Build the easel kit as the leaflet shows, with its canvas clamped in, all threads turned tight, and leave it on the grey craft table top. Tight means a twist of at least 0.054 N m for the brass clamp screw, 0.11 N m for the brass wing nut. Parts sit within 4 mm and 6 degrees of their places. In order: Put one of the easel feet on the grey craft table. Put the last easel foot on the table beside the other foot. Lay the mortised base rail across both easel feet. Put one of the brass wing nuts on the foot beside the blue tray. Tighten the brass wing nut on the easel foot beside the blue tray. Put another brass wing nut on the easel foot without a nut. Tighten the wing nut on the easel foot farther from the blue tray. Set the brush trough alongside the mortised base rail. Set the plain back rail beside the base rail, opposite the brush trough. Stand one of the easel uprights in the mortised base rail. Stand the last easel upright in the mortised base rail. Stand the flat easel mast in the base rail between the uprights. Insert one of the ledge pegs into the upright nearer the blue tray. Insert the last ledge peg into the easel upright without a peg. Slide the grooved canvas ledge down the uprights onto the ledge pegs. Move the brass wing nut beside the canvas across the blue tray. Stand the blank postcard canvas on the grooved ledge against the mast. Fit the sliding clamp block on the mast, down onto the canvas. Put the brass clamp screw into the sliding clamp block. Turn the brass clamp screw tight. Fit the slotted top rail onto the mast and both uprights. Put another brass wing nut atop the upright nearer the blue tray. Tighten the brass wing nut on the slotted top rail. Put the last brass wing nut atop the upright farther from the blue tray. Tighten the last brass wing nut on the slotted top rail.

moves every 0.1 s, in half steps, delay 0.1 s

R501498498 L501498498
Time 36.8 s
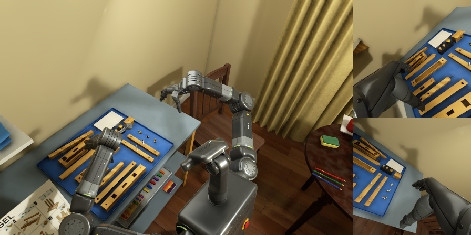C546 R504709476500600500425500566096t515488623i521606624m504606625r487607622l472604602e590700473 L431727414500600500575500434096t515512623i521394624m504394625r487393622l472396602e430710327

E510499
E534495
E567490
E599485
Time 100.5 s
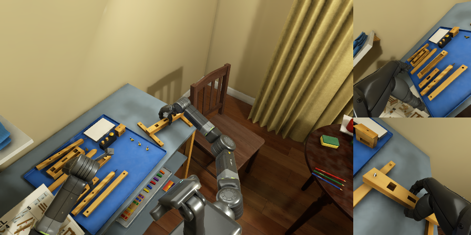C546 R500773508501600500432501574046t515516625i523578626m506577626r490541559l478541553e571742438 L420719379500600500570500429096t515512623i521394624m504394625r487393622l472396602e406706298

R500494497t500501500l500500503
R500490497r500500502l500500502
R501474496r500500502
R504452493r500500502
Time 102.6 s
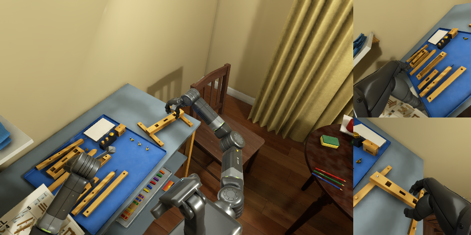C546 R509753503501600500432500574046t515517624i523577626m506578626r490540566l479539559e582735440 L421719381500600500570500428096t515512623i521394624m504394625r487393622l472396602e407706303

B520458478
B523451474
B525445471
B527441469
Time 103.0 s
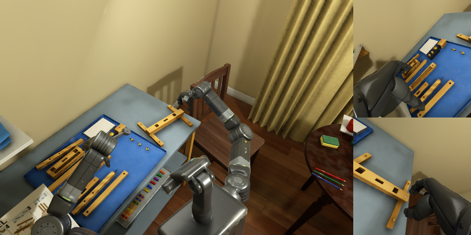C546 R530754524501600500438501578046t515517624i523577626m506578626r490540566l479539559e597735455 L434720409500600500564500423096t515512623i521394624m504394625r487393622l472396602e414706329

B528439468
B529438467
B529436466
B529438467
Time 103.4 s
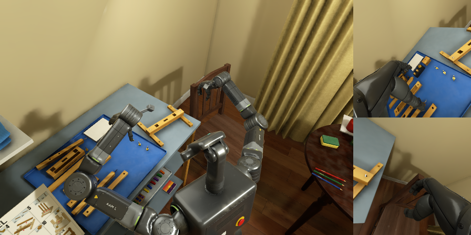C546 R562754550501600500445501584046t515517624i523577626m506578626r490540566l479539559e622735475 L455720445500600500557500418096t515512623i521394624m504394625r487393622l472396602e427706367

B527441468
B526444470
B523450474
B520457477
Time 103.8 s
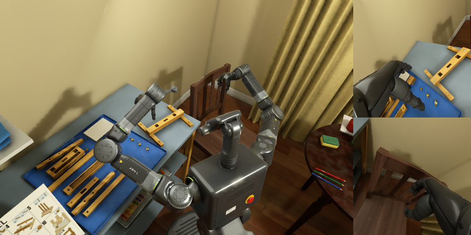C546 R592754570500600500453501588046t515517624i523577626m506578626r490540566l479539559e648735492 L477719475500600500550500413096t515512623i521394624m504394625r487393622l472396602e444706403

B517463480
B514471484
B510480489
B506489494
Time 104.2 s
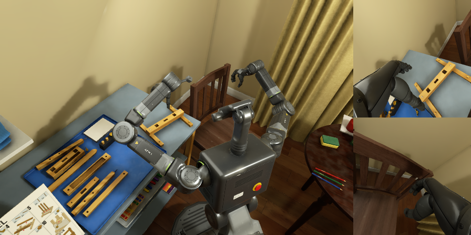C546 R619754585500600500459500591046t515517624i523577626m506578626r490540566l479539559e666735502 L497719498500600500543500410096t515512623i521394624m504394625r487393622l472396602e457706425

hold
hold
hold
hold
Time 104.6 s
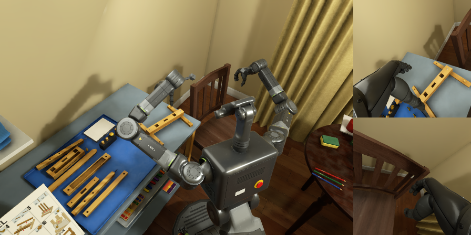C546 R622754587501600500460500592046t515517624i523577626m506578626r490540566l479539559e669735503 L499719501500600500542500409096t515512623i521394624m504394625r487393622l472396602e459706429

R502502501
hold
hold
hold
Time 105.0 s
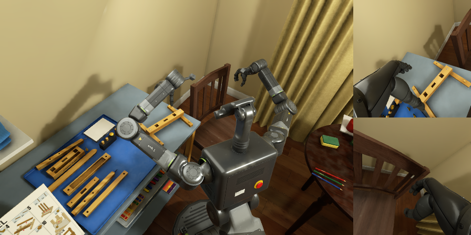C546 R622754587500600500460501592046t515517624i523577626m506578626r490540566l479539559e669735503 L500720501500600500542500409096t515512623i521394624m504394625r487393622l472396602e459706429

hold
hold
hold
R499492497 L499494497
R500480496e491496500 L500482496e506500507
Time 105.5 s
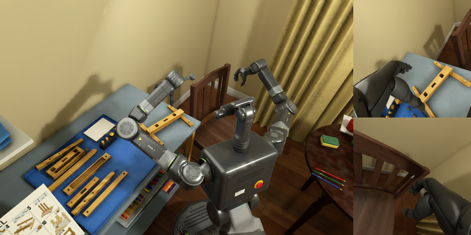C546 R622754587501600500460501592046t515517624i523577626m506578626r490540566l479539559e669735503 L500719501500600500542500409096t515512623i521394624m504394625r487393622l472396602e459706429

R500464496502500501500e486484498 L501466494502500501500e510494507
R500450496e482468496 L502452492e514482504
R501440494e479460497 L502444492e516472503
R500440496e476460500 L500444496e518470504
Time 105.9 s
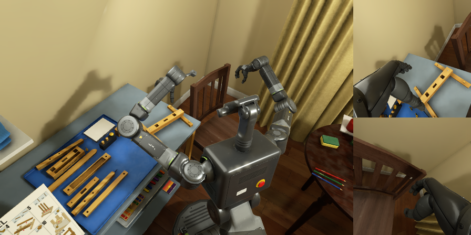C546 R623746587500600500460500592046t515517624i523577626m506578626r490540566l479539559e667732503 L500712500500600501542501409096t515512623i521394624m504394625r487393622l472396602e461704430

R498448499e478460499 L498450499e516470503
R496458498e484462497 L498458499e513472500
R498462499e487464494 L498464499e510472498
R499462497e487464494 L499462497e510472498
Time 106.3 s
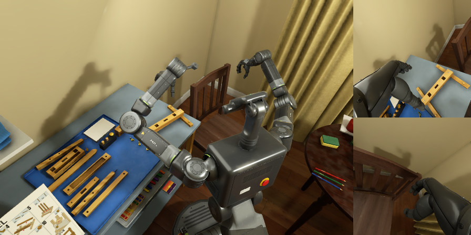C546 R622736587500600500460500592046t515517624i523577626m506578626r490540566l479539559e663724502 L500702501500600500542500409096t515512623i521394624m504394625r487393622l472396602e464698431

R499462497e487464494 L499462497e511472496
R497460496e485462495 L499460497e510472498
R499460497e485460495 L498462499e510470498
R498456499e485456495 L498460499e512470499
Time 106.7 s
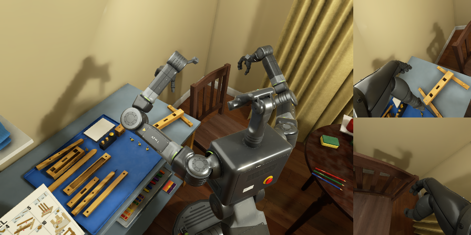C546 R622729587500600500460500592046t515517624i523577626m506578626r490540566l479539559e661716501 L500695501500600500542500409096t515512623i521394624m504394625r487393622l472396602e466692430

R498456499e485456495 L496458498e513470501
R499458497e484458497 L497458496e513472501
R499462497e482462496 L498462499e512474503
R499472497e485468495 L498472499e512482503
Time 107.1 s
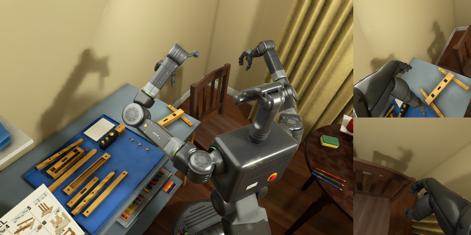C546 R622721587500600500460500592046t515517624i523577626m506578626r490540566l479539559e658707500 L500687501500600500542500409096t515512623i521394624m504394625r487393622l472396602e468686430

Re487486499 L498486499498500499500e509498509
R498496499498500499500 Le507508508
hold
hold
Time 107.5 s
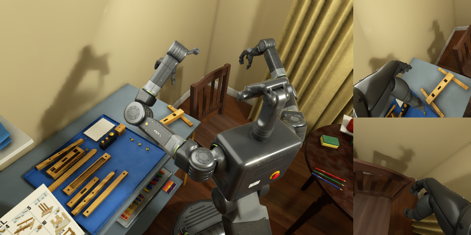C546 R622719587500600499460501592046t515517624i523577626m506578626r490540566l479539559e656704500 L500685501500600499542499409096t515512623i521394624m504394625r487393622l472396602e470684431

R500494496
hold
hold
Li499500500m500510500r500504501
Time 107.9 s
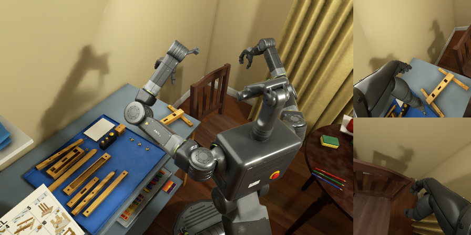C546 R622719587500600499460501592046t515517624i523577626m506578626r490540566l479539559e655704500 L500684501500600499542499409096t515512623i521394624m504394625r487393622l472396602e470684431

Li497500500m500534493r500524499l501512505
Li495500500m501555471r501558481l504543504
Li495500500m502548457r502559455l507562480
Lm502525462r503536450l505549456
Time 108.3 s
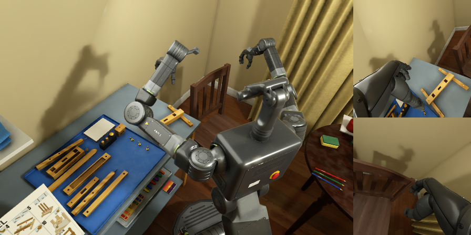C546 R622719587500600499460501592046t515517624i523577626m506578626r490540566l479539559e655704500 L500684501500600499542499409079t515512623i517395624m505442607r488439612l474427609e470684431

Lr501510469l503521458
Lm500502493r501501490l500501477
Lm500501495r500500498l501500495
L499498497r500499495l501499497
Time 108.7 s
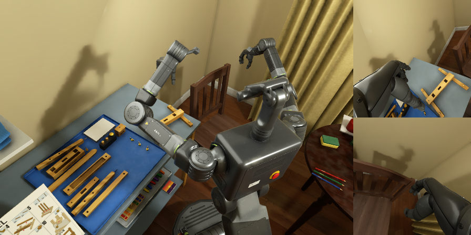C546 R622719587500600499460501592046t515517624i523577626m506578626r490540566l479539559e655704500 L500684501500600499542499409072t515512623i515395624m506456578r490461571l478461562e470684431

hold
Lr500500498l500500498
Lr500500499l500500499
hold
L495506496502502501500t500495502i500511502
L489518490502508501500t500489502i500517500e480504477
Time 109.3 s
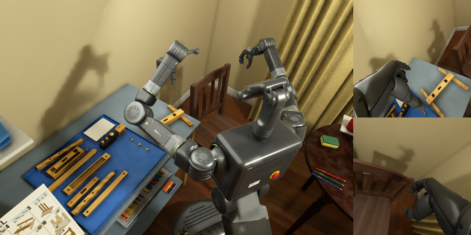C546 R622719587500600499460501592046t515517624i523577626m506578626r490540566l479539559e655704500 L500684501500600499542499409072t515512623i515395624m506457574r490460566l479461560e470684431

L475542484500514500500t500489501i500515496e460506453
L460568477501524498500t500489500i500512489e445522428
L450590470501530498500t500491495i501511484e445550419
L446596468501534498500t499490490i501511488e454564419
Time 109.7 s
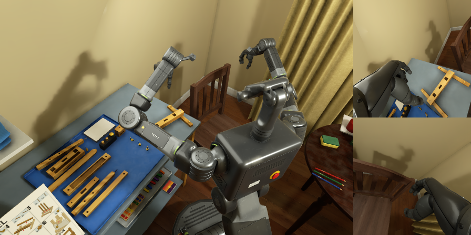C546 R622719588500600499460501592046t515517624i523577626m506578626r490540566l479539559e655704500 L497690500499600500536500407051t515501625i515413622m506457574r490460566l479461560e463687422

L445602468500534500500t500488483i501510494e464574421
L446600468500534500500t501490486i501509498e473572421
L446602468500536500500t501489492i501506500e478560419
L446600468500536500500t501490497i501505500
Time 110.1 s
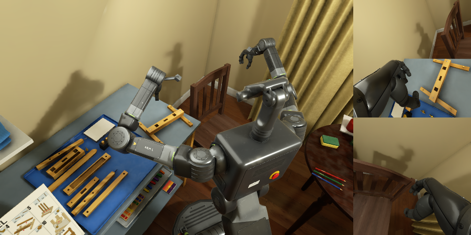C546 R622719587500600499460501592046t515517624i523577626m506578626r490540566l479539559e655704500 L485713493500600500510500401027t516485609i517429608m506457574r490460566l479461560e456700406

L445602468500534500500t501491499i500501500
L446602468501534498500t500498499i501504498m500500499r500500499l500500499
L446602470503534499500t500504500i500502500m500499500r501500500l501500500
L444604469502536501500t500499500r500500501l500500501
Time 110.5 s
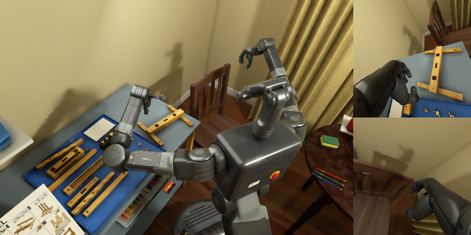C546 R622719587500600499460501592046t515517624i523577626m506578626r490540566l479539559e655703500 L474734487500600500486500401015t517474606i517433607m506457574r490460566l479461559e453709391

L446600470502536501500m500500501r500500501l500500501
L446600468500536500500t501496500
L448598469500534500500t500497499i500504498m500500499r500500499l500500499
L450596470500532500500t501492497i502509496m500500497r500500497l500500497
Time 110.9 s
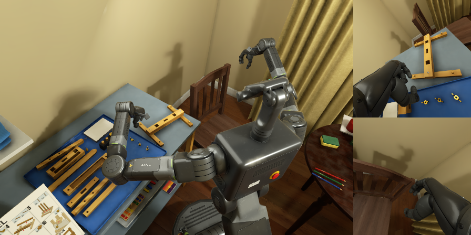C546 R622719587500600499460501592046t515517624i523577626m506578626r490540566l479539559e655703500 L463755482501600500462501407013t517474606i517434608m506457575r490460567l479461560e453715383

L458580476502528501500t500499500i500501500m500499500r500500499l500500499
L471556482501520503500i499496502m500500501r500500501l500500501
L485532491501512503500
L494512495
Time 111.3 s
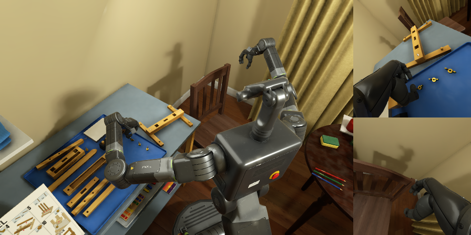C546 R622719587500600499460501592046t515517624i523577626m506578626r490540566l479539559e655703500 L455770477501600501446501416007t517470605i518439606m506456573r490460565l478461558e455720383

L499500497500502500500
L501496498
hold
hold
